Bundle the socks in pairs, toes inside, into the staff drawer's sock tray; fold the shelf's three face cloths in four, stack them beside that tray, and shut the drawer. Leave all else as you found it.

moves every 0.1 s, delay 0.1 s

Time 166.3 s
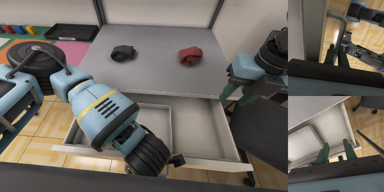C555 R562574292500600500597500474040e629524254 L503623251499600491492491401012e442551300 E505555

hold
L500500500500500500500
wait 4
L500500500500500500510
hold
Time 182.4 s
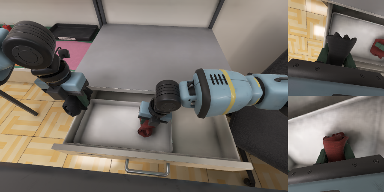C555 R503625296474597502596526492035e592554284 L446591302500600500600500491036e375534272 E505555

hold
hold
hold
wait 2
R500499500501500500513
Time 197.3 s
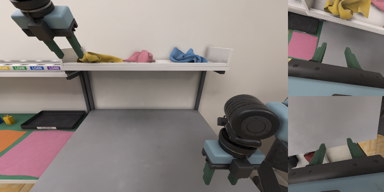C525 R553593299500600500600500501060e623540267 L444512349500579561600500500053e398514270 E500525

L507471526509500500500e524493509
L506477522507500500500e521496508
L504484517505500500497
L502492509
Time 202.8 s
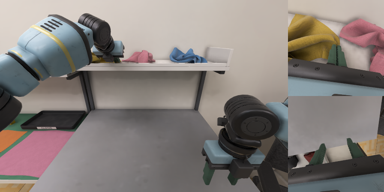C525 R553593299500600500600500501060e623540267 L469525397509554584599500489002e433526287 E500525

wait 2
L499497499
L498492497499500500500
L497485494
L497482491
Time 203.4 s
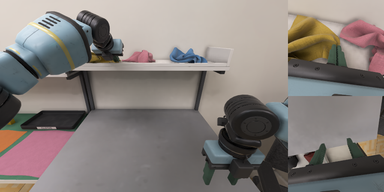C525 R553594299500600500600500501060e623540267 L468523396509555583599500489002e433525287 E500525

L495480489
L495480487
L496481485
L496482484
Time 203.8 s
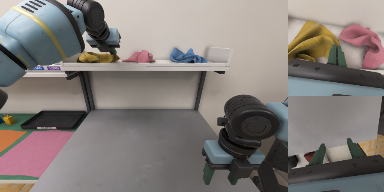C525 R553593299500600500600500501060e623540267 L467515391509555583599500489002e431522285 E500525

L496483484
L496486484
L498489487
L498492490
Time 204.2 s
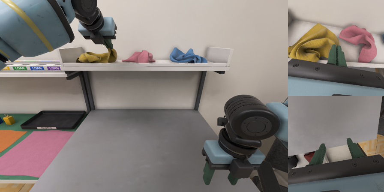C525 R553593299500600500600500501060e623540267 L465508384509554583599500489002e425519283 E500525

hold
hold
L500501500
hold
hold
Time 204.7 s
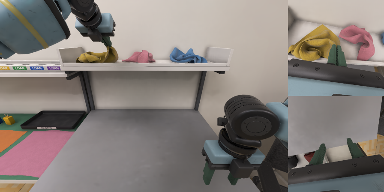C525 R553594299500600500600500501060e623540267 L465506382509555583599500489002e423518283 E500525

L498493498501499500500
L497485496503499500500
L496477493505500500500
L495471491507500499500
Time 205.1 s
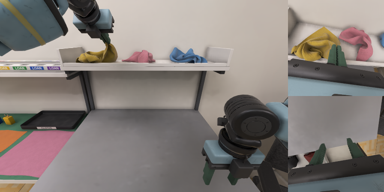C525 R553594299500600500600500501060e623540267 L464502381508552585600500490002e423517282 E500525

L494467489508500499500e490487492
L494465487508500499500
L494463486509500499500
L494463486509500499500
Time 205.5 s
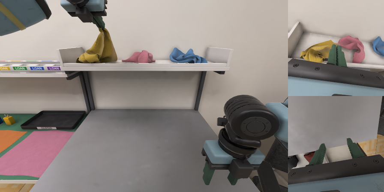C525 R553594299500600500600500501060e623541267 L461488376509542590600500490002e419513279 E500525

L493463485508500499500
L493462484507501499500
L492460483506501500500
L491457483506501500500e504490494
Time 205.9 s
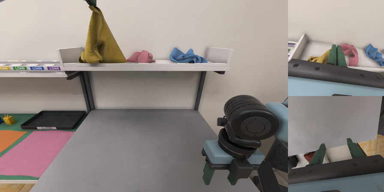C525 R553594299500600500600500501060e623541267 L458472369510531594599500489002e416508275 E500525

L492459482506501499500e506493497
L493464481506501499500e503495497
L495470479507501499500e496497497
L498476475507501499500e490500497
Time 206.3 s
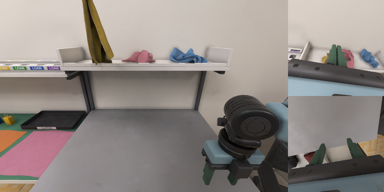C525 R553594299500600500600500501060e623540266 L455456361512524596599500488002e417504273 E500525

L502486469504503500500e489504499
L507493461500505500500e489505499
L509494453498506500500
L510499452496506501500
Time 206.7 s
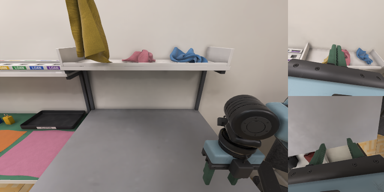C525 R553594299500600500600500501060e623540266 L456451348517520596599500483002e413506272 E500525

L508507464495506501500
L509512476494507502500
L510515484492508503500
L511516489492508503500
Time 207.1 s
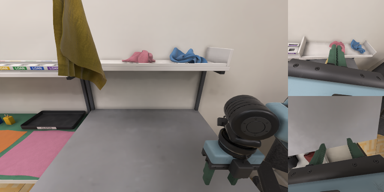C525 R553594299500600500600500501060e623540267 L460454333525527593596501473002e409506271 E500525

L514521492492508503500
L517526494492509504500
L519531495491509504500
L521535496491509504500e500512508
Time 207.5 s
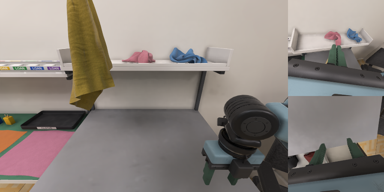C525 R553594299500600500600500501060e623541267 L467463330535539585592502462002e409508272 E500525

L524539497492509504500e499515509
L525542497492508503500
L526542498492508503500e501517510
L524539499493508503500e501515508
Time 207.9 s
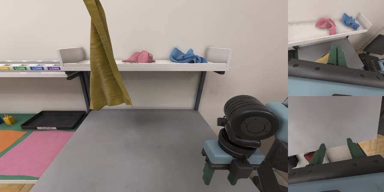C525 R553594299500600500600500501060e623541267 L477481328542551575587501450002e409515277 E500525

L520532500495506502500e502513507
L515525500496504502500
L508513500
L503505500
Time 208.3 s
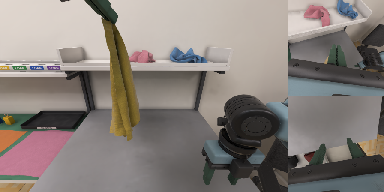C525 R553593299500600500600500501060e623540267 L485493328546558568583500444002e410520280 E500525

L500500500500501500500
hold
hold
L500500500
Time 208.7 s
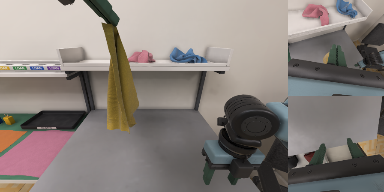C525 R553593299500600500600500501060e623540267 L485493329546558567582500443002e410521280 E500525

hold
hold
hold
hold
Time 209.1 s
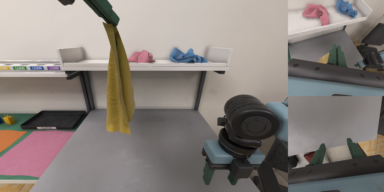C525 R553593299500600500600500501060e623540267 L485493329546558567582500443002e410521280 E500525

hold
hold
hold
hold
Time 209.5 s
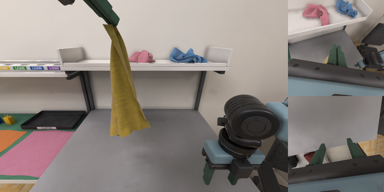C525 R553593299500600500600500501060e623540267 L485493329546558567582500443002e410521280 E500525

hold
hold
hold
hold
